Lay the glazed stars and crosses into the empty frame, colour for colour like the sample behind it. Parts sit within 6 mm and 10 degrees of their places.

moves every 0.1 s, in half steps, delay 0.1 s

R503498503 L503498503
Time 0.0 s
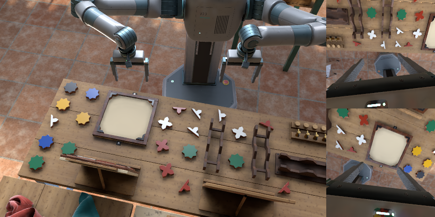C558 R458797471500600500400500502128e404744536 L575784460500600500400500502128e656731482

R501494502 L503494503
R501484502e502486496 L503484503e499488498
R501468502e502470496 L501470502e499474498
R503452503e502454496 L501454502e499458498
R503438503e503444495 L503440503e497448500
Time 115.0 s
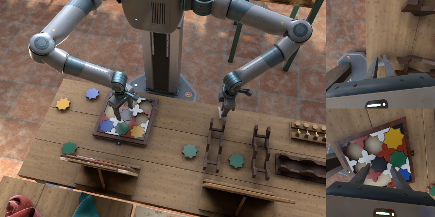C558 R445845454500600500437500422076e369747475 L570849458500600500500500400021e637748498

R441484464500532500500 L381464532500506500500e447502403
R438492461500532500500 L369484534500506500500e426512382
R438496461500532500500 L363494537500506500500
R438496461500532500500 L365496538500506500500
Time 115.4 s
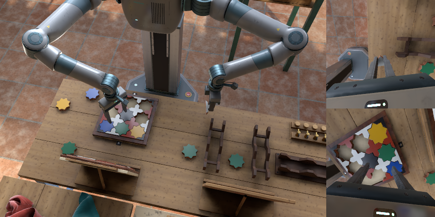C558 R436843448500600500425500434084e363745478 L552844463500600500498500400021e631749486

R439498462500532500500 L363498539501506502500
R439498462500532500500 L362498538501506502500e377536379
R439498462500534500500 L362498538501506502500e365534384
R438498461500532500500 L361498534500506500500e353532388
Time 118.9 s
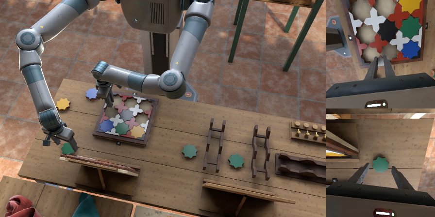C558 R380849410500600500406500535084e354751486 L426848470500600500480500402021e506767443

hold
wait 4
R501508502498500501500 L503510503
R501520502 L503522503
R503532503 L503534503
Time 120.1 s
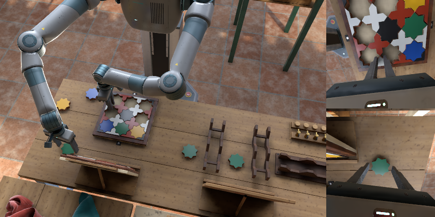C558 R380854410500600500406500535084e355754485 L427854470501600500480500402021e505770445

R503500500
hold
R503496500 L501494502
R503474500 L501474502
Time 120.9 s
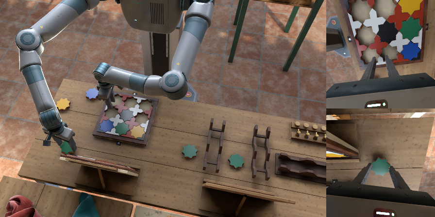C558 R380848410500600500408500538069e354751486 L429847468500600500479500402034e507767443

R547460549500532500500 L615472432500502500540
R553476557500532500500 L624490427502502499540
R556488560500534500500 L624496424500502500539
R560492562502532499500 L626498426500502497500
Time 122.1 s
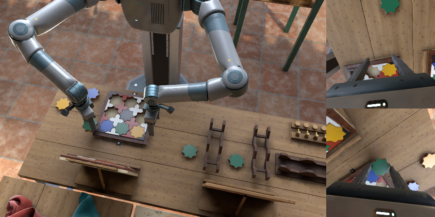C558 R406841437500600499441500581069e347744491 L486843433499600500475500403085e567757439

R559496560500534500500 L626496423
R557498562500532500500 L626500426499504498500
R557498562500532500500 L624500427
R557500562502532499500 L620502428
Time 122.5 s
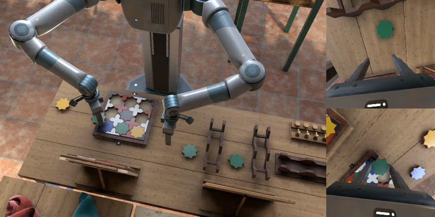C558 R416841447500600499457501590069e349743490 L506843420499600500474500404085e583754445

R557502562502534499500 L611506433
R555510559502532499500 L591516444500502500500
R549516552500530500500 L567526459
R532520538500522500500 L540528476e507506505
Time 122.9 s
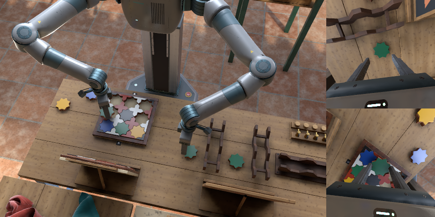C558 R425842456500600500474500597069e351746488 L523844410499600500473500404085e594753450

R517518523 L519526489e496506498
R505512509 L506516498499500498500e490504495
R500506503
hold
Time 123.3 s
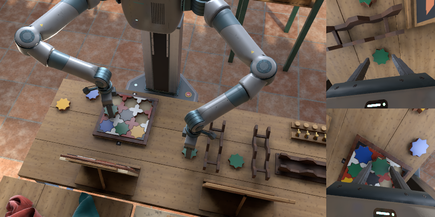C558 R428845459500600500482500598069e353749486 L527849407500600500472500404085e595754451

L500498503
R500498503
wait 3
R497498503 L497498503
hold
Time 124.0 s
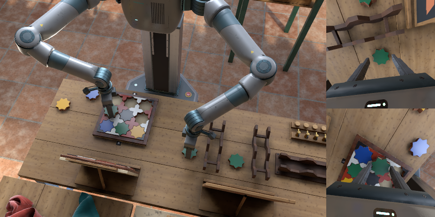C558 R428846459500600500482500598069e353749486 L527849407500600500472500404085e595755451

hold
hold
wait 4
R498500501 L497506503
R500504503500502500500 L497514503
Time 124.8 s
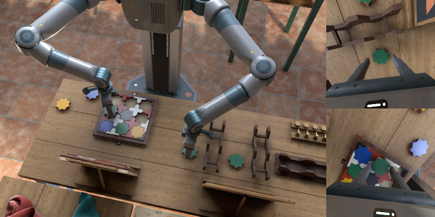C558 R428846459500600500481500598069e353749487 L527849407500600500472500404085e595755451

R500508503 L498518501
R500514503 L498514501
R500520503 L500516503
R500524503 L500522503
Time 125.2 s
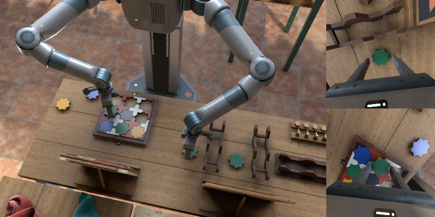C558 R428847459500600500482500598069e353750487 L526852407500600500472500404085e594756451

R498520501 L500520503
R500512500500500500510 L498514501500500500474
R498504501500500500508 L498506501
R500500503
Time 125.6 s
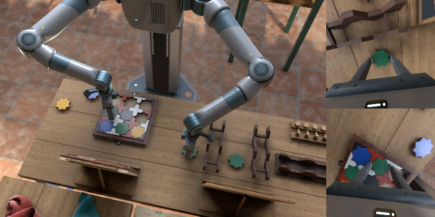C558 R428851459500600500482500598079e353752487 L526855407500600500472500404069e594758451

hold
R500496503500498500500 L500496503
R497478505500494500500e497480500 L500476503
R492460509500488500500 L497450505
R481452521499482498500 L477426517500494500500
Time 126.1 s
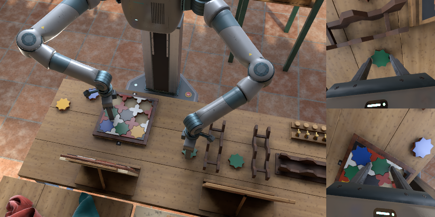C558 R427850460500600500481500598077e353752486 L526854407500600500472500404069e594758451

R472458534500476500508 L454420536500486500500
R461472546500472500500 L429438555500480500500
R455482549500470500500 L411462568500478500500
R452492551500468500500 L400482574500478500500
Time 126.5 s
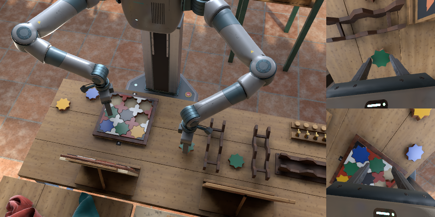C558 R424844464500600500470500595085e349746490 L521843411500600500478500402069e594753450

R453494550500468500500 L397492576500478500500e436506468
R453498553500468500500 L397496579500480500500
R453498553500468500500e459486548 L398498578500480500500
R454498554500470500500 L398498578500478500500
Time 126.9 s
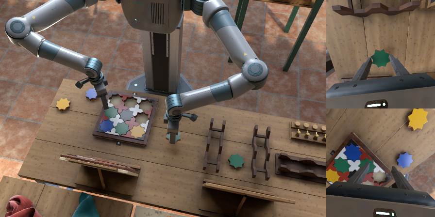C558 R416843471500600500454500589085e341745498 L505842423500600500490500400069e584754445

R454498551500470500500 L398498578500478500500
R454500551501470502500 L395498578501478502500
R453500553501468502500 L395498578501478502500
R454502551501468502500 L397498579501478502500
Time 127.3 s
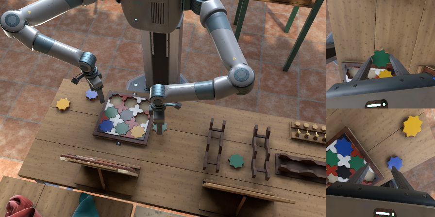C558 R409843480500600500439501579085e335743506 L488841435500600499502499400069e571756441

R454506551500468500500 L401502575500480500500e395520481
R459518548500468500500 L415508567500482500500
R465526542500470500500 L433516554500484500500
R478528529500478500500 L459518535
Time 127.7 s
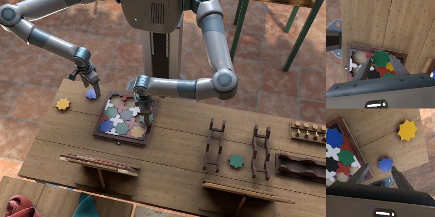C558 R401844488500600499426501567085e328743516 L472842447500600500514500401069e555760437

R490524516 L480520517
R498516507 L495514507
hold
hold
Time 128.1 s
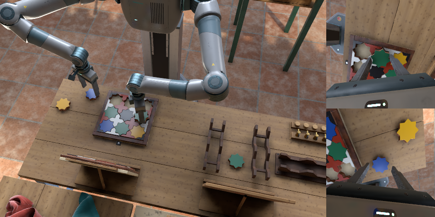C558 R398848491501600500420501559085e326746520 L467845451500600500518500402069e549763437

hold
R501498502
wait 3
R504496499 L504498499
hold
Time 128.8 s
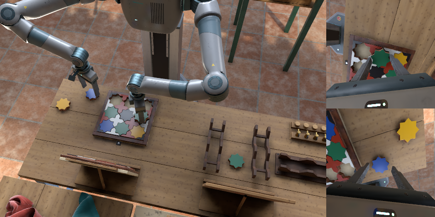C558 R398849491500600500420501560085e326746520 L466846451500600500518500402069e549763437

L506498500
hold
hold
hold
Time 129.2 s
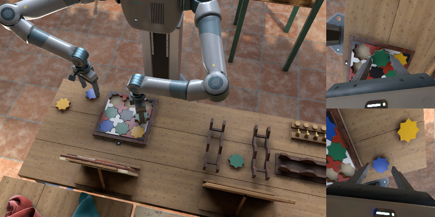C558 R398848491500600500420501560085e327746520 L467846451500600500518500402069e549763437

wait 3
R504508502e505500490 L501500502500498500500
R504516502501500502500 L501502502
R503520503 L501508502
R503516500 L503512500
R501518502 L503520500
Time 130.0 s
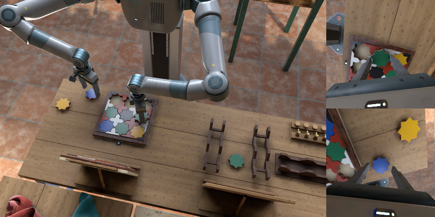C558 R398851491500600500420500560085e327746518 L467846451500600500519500402069e549763438

R501522502 L503524503
R501520502 L503520503
R501514502500500500474 L501512502498500501510
L503504500498500501508
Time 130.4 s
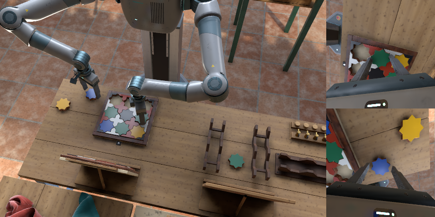C558 R398854491500600500420500560085e328748518 L467850451500600500519500402069e549766438

hold
hold
R501496502 L501494502
R501476502 L501474502
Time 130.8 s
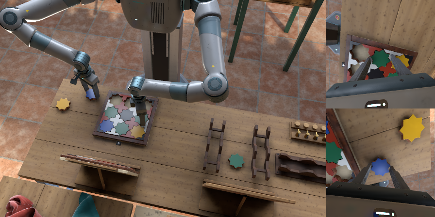C558 R398855491500600500420500559069e328749518 L467851451500600500519500402077e549766438

R504452502 L504448499500502500500
R516432497 L529424488500508500500
R532430494e509460477 L557416475500516500508
R552442487498498501500e526468450 L593434458500522500500
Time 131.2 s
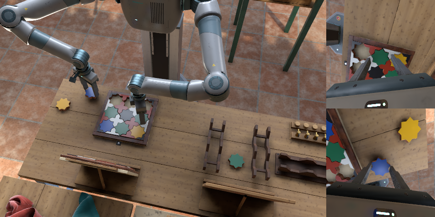C558 R399849491500600500420500560069e327746519 L468845451500600500518500402077e550763437

R565460484e541482431 L617460446500524500500
R575476481500498500500e549492422 L632482439500526500500
R580488480 L637494436502526499500
R581494481 L639498435502526499500
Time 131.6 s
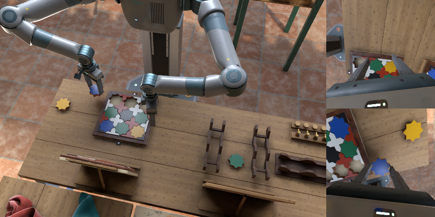C558 R408842488500600500419500559069e333742509 L484836443500600500505500400085e568755439

R581496481 L639498435500526500500
R581498479 L639498435500526500500e611478551
R581498479499498498500 L637498436500526500500
R581498479e576506428 L637498436499526498500
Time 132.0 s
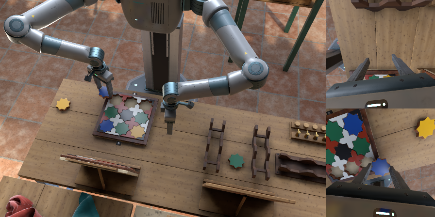C558 R420841485500600500419500559069e342744496 L506836432500600500491500400085e588752447

R580498480 L636498435499526498500
R580498480 L636498435499526498500
R580498480 L637498436500526500500
R578498481500498500500 L636498435499526498500
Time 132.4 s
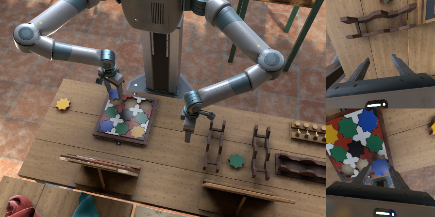C558 R433841481500600500419500558069e354745485 L528836421500600500476500403085e603749456

R580498483 L637498436499526498500e553488544
R580496480 L636498435499528498500
R580498480e575506455 L636498435499528498500
R577496480e576504460 L635496436500528500500
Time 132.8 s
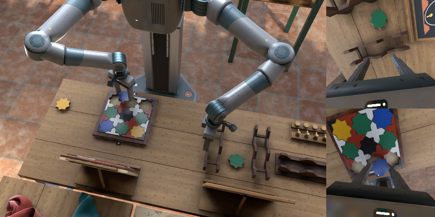C558 R446842477500600500418500557069e366747476 L550837410500600500462500407085e613748464

R578498481e576506462 L633500437499526498500
R578502481499498498500e578508465 L624516442499524498500
R578502481 L608532448499522498500
R573508481 L575550465499518498500
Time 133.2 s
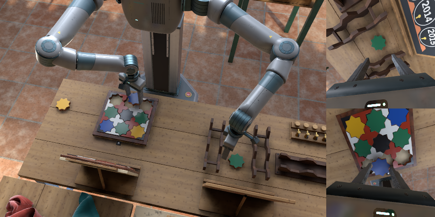C558 R459842474500600500418500557069e379748470 L572837400500600501449500414085e617747468

R565516484 L541558481499514498500
R543520489 L516552494
R523518496 L503536500
R507512499 L500518503
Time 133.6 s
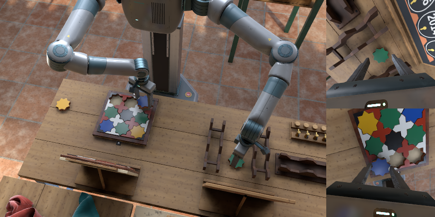C558 R470844471500600500418500557069e390750466 L582846395500600501442500419085e616750468

hold
hold
hold
hold
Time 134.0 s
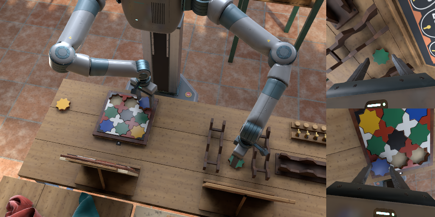C558 R471846470500600500418500557069e391752466 L582849395500600500441500419085e616751467

hold
R497498503 L497496503
R495498504 L495496504
hold
L495496504
hold
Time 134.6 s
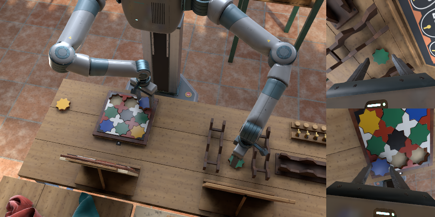C558 R471846470500600500418500557069e390752466 L581849395500600500441500419085e616751467

hold
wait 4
R497500503 L498506501
R496504501 L498516501
R496508501501500502500 L498518501
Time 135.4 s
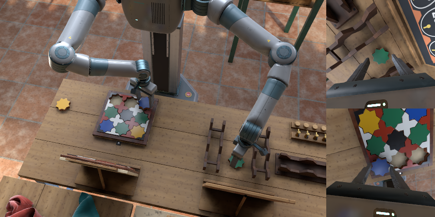C558 R471846470500600500418500557069e390752466 L581849395500600500441500419085e616751467

R497512500 L498516501
R498520501 L498516501
R500524503 L498520501
R498520504 L497518503
